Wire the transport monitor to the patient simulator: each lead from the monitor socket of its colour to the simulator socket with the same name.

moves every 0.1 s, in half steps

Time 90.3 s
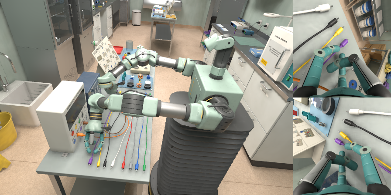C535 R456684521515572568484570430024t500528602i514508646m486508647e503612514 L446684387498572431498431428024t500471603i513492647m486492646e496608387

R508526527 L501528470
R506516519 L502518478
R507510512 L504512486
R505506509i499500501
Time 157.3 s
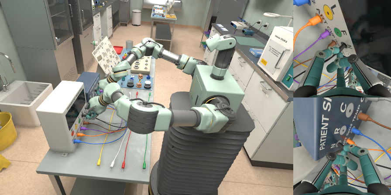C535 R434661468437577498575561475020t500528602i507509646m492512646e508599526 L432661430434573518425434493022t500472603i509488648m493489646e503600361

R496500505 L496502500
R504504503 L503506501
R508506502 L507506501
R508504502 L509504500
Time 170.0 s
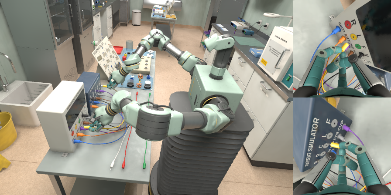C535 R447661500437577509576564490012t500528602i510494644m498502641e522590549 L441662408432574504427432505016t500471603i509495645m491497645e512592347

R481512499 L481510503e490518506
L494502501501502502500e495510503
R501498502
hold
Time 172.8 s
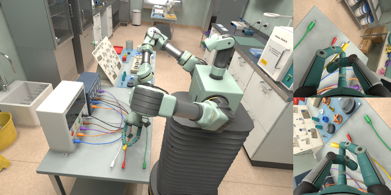C535 R497666515486573567515568429012t500528602i510494644m498502641e516584534 L489666386477572435475431432016t500471603i509495645m491497645e507585365

R545562516503538501500 L544562480500460500500
R534570511503532501500 L532570484500466500500
R523572508500528500500 L523572487500470500500
R514568504500522500500 L512566493500478500500
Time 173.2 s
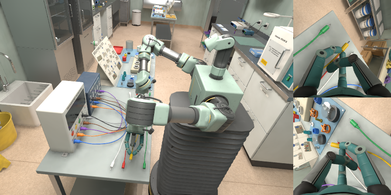C535 R503678517500572569501569428012t500528602i510494644m498502641e512595534 L495678383491572432490431428016t500471603i509495645m491497645e503597364

R508558502500516500500 L507558496500482500500
R505544502500510500500 L506544499500488500500
R503532501499506503500 L504534500500492500500
R503518501498504501500 L504518500
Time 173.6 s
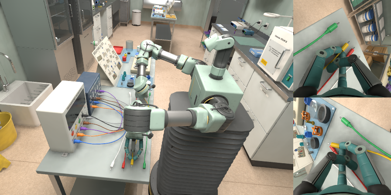C535 R504687517504572569496569428012t500528603i510494644m498501641e509604534 L496687383496572431495431428016t500471603i509495645m491497645e501605365

hold
hold
R502498499
hold
hold
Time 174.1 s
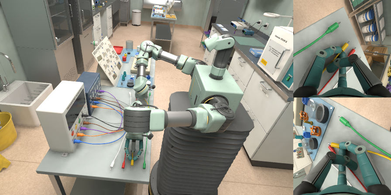C535 R504687517504572569495569428012t500528602i510494644m498501641e509605534 L496687383496572431495431428016t500471603i509495645m491497645e500606365

hold
R503498501501500502500 Li508496500m490494500
Li512493499m487493498
Li513493498m487493498
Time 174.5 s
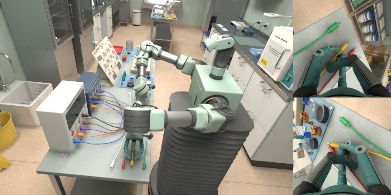C535 R504687517504572569495569428012t500528603i510494644m498501641e509605534 L496687383496572431495431428027t500471603i516491644m483492644e500606365

R502496499 Li505497501m494497501
Li497501502m503500502
Li494503503m506502503
Lm506502501
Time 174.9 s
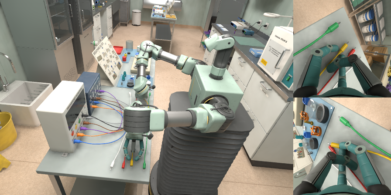C535 R504687517504572569495569428012t500528602i510494644m498501641e509605534 L496687383496572431495431428028t500471603i516491647m483491646e500606365

hold
Li498501500
hold
hold
Ri502504500m498502501
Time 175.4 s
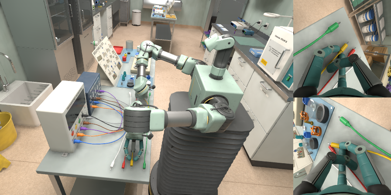C535 R504687517504572569495569428012t500528603i510494644m498502641e509605534 L496687383496572431495431428025t500471603i514492647m486492646e500606365

Ri516509502m480512506
Ri514508500
Ri511509502m483509505
Ri498506502m498500502
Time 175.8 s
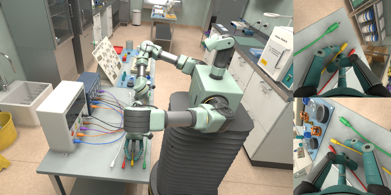C535 R504687517504572569495569428033t500528602i523504645m481511646e509605534 L496687383496572431495431428024t500472603i514492647m486492646e500606365

Ri493503502m506496501
Rm512493500
Ri495499500m511494498
Ri497500500m503499499
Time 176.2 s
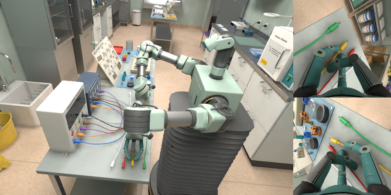C535 R504687517504572569495569428021t500528602i516506647m491505646e509605534 L496687383496572431495431428025t500471603i514492647m486492646e500606365

Ri498501500m497502500
Ri498502500
hold
hold
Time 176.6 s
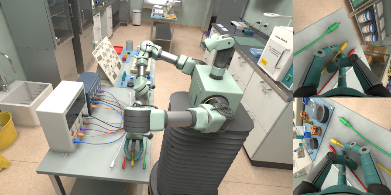C535 R504687517504572569495569428023t500528603i514507647m487507647e509605534 L496687383496572431495431428024t500471603i514492647m486492646e500606365

hold
hold
hold
R502484487 L502482512
